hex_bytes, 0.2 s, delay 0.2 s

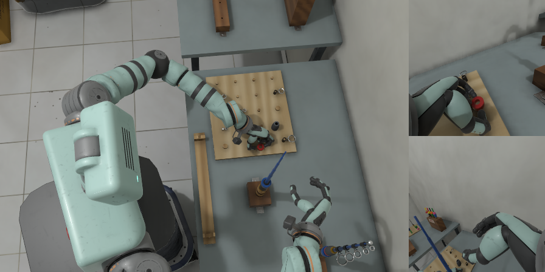R 232 895 202, -28 50 82, 95 1 32, 38, tips 13 14 104, 18 64 105, 4 65 105. L 193 1295 426, 10 89 -44, -98 0 -22, 18, tips 13 -17 90, 14 -59 91, 5 -37 60. Base. Camera 1305, 0 94 34, 100 0 0

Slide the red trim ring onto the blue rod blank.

80080080080080080086B800800800800800800800800800800800800800800800DBB80080080080680D7FD8007FF7ED800800800
